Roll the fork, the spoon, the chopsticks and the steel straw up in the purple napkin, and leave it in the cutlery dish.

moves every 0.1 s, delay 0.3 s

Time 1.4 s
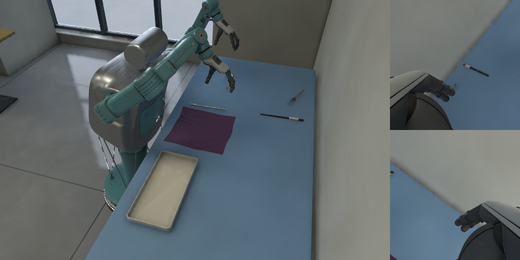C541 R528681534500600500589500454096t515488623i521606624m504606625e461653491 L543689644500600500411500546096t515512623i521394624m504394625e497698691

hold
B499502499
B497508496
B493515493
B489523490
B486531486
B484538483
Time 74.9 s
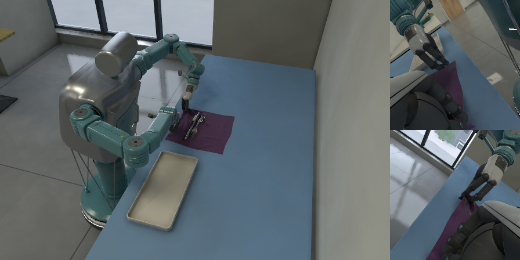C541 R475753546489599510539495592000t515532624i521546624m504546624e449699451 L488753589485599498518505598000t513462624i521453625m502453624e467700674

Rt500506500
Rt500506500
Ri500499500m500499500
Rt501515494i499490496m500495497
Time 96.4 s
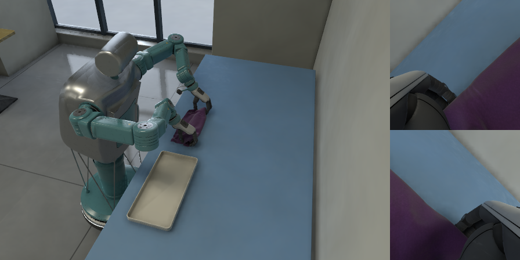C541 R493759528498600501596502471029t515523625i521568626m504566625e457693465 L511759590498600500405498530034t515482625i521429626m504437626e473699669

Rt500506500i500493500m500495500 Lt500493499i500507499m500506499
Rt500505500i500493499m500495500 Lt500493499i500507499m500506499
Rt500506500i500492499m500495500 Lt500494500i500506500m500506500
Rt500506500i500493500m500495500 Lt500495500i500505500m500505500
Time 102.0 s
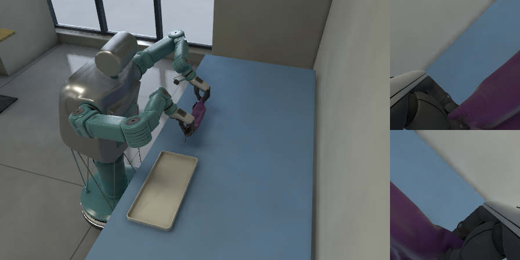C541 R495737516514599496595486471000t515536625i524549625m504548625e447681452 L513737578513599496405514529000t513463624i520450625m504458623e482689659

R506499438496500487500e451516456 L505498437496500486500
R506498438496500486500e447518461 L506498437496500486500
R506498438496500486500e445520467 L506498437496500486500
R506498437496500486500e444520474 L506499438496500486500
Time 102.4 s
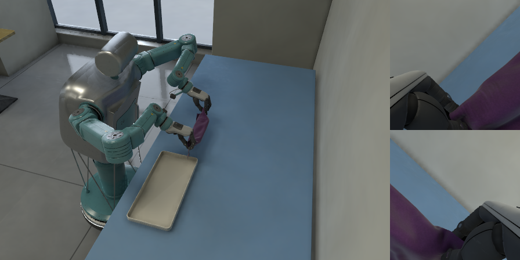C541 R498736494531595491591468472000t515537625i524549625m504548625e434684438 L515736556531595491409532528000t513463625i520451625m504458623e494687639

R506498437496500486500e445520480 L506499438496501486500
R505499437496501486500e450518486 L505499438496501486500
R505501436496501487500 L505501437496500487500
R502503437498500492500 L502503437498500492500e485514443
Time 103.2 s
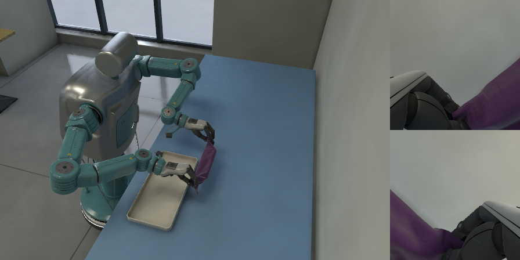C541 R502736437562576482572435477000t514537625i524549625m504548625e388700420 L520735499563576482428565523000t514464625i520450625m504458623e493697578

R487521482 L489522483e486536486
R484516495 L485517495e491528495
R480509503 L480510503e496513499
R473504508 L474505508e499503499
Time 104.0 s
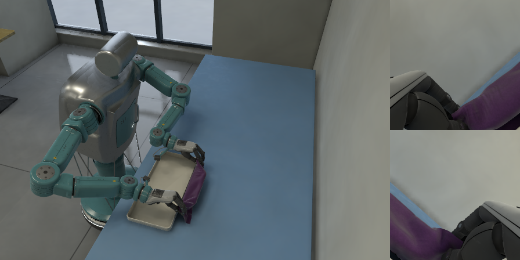C541 R488747422563576482572435477000t514537625i524549625m504548625e370705422 L506746483563575481428566522000t514464625i520451625m504458623e484717566

R469507509503500509500 L470508508503500509500
R473510507504499513500 L473510508504499512500
R477513506504499515500 L476512507505499515500e496508498
R481513505505500517500 L481513505505500518500e497507500
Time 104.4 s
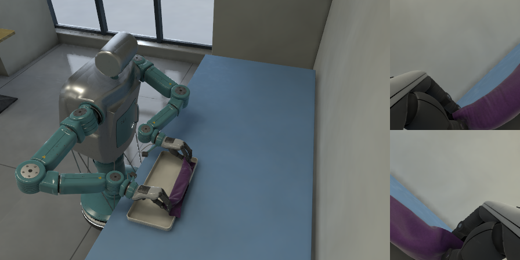C541 R476748425559579482575439476000t514537625i524549625m504548625e360705426 L494747487559579482425561524000t514464625i520451625m504458623e483719565

R485512504505500519500 L485512504505500519500e498507502
R490510503505500520500 L490510503505500519500e502499502
R495508502505500519500 L495508502506500519500e506490502
R500505501506500518500 L501504500505500518500e507486502
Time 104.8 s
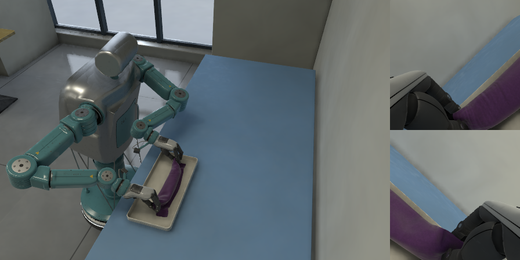C541 R464753428538592489588460472000t514537625i524549625m504548625e355701428 L482753491537592489412539527000t514464625i520451625m504458623e481723565

R503503500505500516500t503523491i496486494 L503502499504500515500t504478492i499515494m500502499e506486503
R502501500503500510500t502516494i497492496m500500498 L502501499502500509500t503485494i500508496m500496500
Rt502502498i500508501m500510500 L501500500t502498498i500494500m500487502e503491500
R500499500t503493499i502514500m500513500 L500499500t501508500i498485501m499483503e503490500
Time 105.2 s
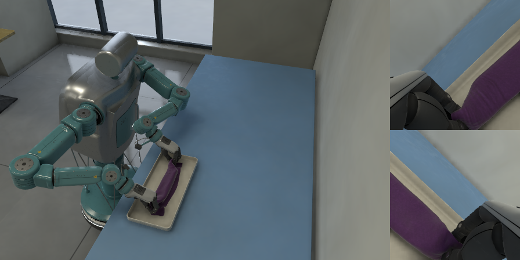C541 R461756429512599496595487471000t514537625i523549625m504548625e362700425 L479756492512599496405513529000t513463625i520451625m504457623e484718566

R500498500t503491500i500516500m500515501 L501499500501500500500t502511501i499482501m499482503e502491499
Rt501490501i500515499 Lt501510501i499488499m500489500e501495499
Rt500496500i500506499m500504500 L500499500500500500500t500504500i500497499
Rm500501500
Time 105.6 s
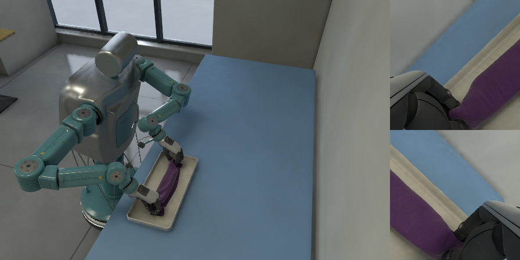C541 R461756429506600498595493470009t515534624i521557626m504559625e364701424 L479756491507600498405507529009t515466624i521441626m504443625e485715566

Ri500498500
hold
R500497498 L501497502
R499493494 L502493506e504492505
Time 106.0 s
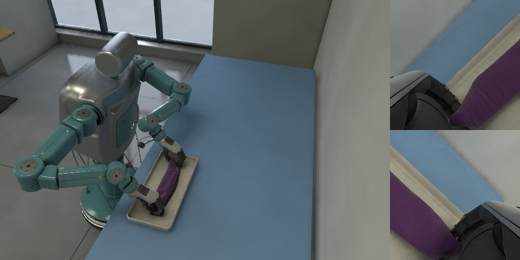C541 R461756429507600498595493470022t515528624i521566625m504565625e363701425 L479756491507600498405507529022t515472624i521434625m504435625e485714565

R497487490 L503487510e507483507
R496481488t500499500i500501500m500501500 L503481512t500501500i500499500m500498500e509477509
R496477488t500493500i500507500m500507500 L503477512t500507500i500493500m500493500e509471509
R496474488500499501500t500488500i500512500m500512500 L503473512500500501500t500512500i500488500m500488500e508465510
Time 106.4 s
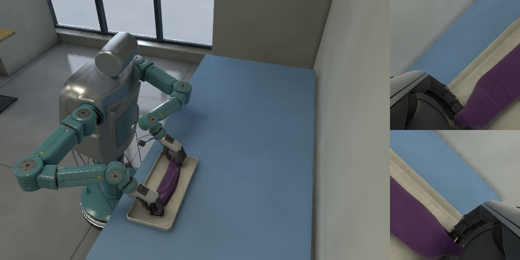C541 R461753427507600498595493470022t515528624i521565625m504565625e362700425 L480753494507600498405507529022t515472624i521435625m504435625e487711567

R494470489501499502500t500484500i500516500m500516500 L500470513501499503500t500516500i500484500m500484500e506461511
R491467488501499503500t500483500i500517500m500517500 L498467515501499504500t500517500i500483500m500483500e503458512
R487467489501499503500t500482500i500517500m500517500 L495467516501499503500t500518500i500483500m500483500e501458513
R485470490500500503500t500482500i500516500m500517500 L492470516501500503500t500518500i500485500m500483500e498459513
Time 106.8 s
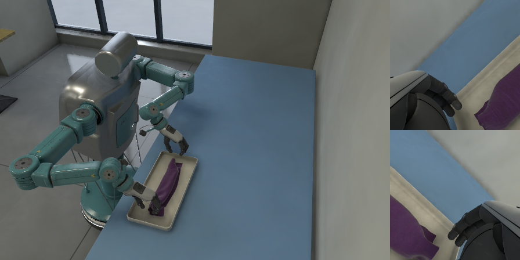C541 R459742422505600499596495471045t515517624i521577626m504577625e360700426 L481742499505600498404505529045t515483624i521423625m504423625e490697572

R485476492500500503500t500483499i500513500m500517500 L492475514t500517499i500487500m500482500e496465511
R487481494t500488498i500509499m500512499 L492480512501500502500t500512498i500491499e495470510
R491488496501500501500i500507499m500507500 L494488508i500493499e496480507
L497495503
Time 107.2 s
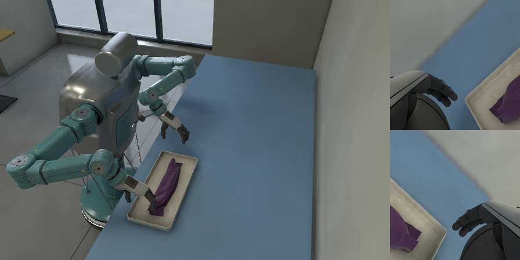C541 R453730418501600499596499472090t515494624i521599626m504600626e358699427 L478729506501600499404502529090t515506624i521401626m504400625e490680577

Ri500503499m500501500
R500501500
hold
L500500500
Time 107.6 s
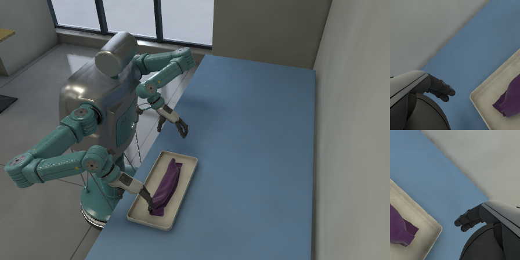C541 R450726417500600500596500472096t515488623i522606624m504607625e357699427 L476726508500600500404500528096t515512623i521394624m504394625e489675579

hold
hold
hold
hold
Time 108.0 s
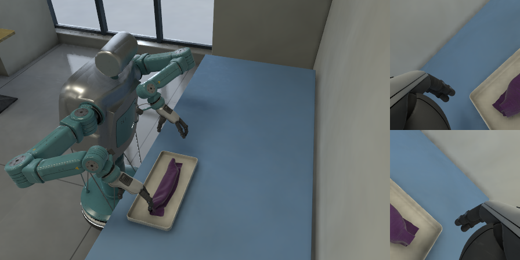C541 R450726417500600500596500472096t515488623i522606624m504606625e357699427 L476726508500600500404500528096t515512623i521394624m504394625e489675579

hold
hold
hold
hold
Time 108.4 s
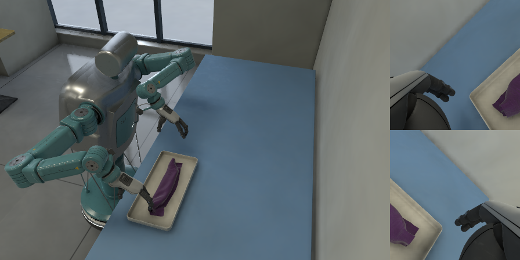C541 R450726417500600500596500472096t515488623i522606624m504606625e357699427 L477726508500600500404500528096t515512623i521394624m504394625e489675579

hold
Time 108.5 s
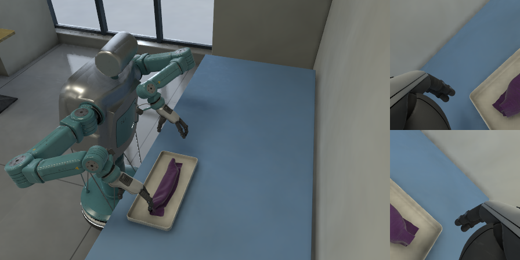C541 R450726417500600500596500472096t515488623i522606624m504606625e357699427 L477726508500600500404500528096t515512623i521394624m504394625e489675579

hold
hold
hold
hold
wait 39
done
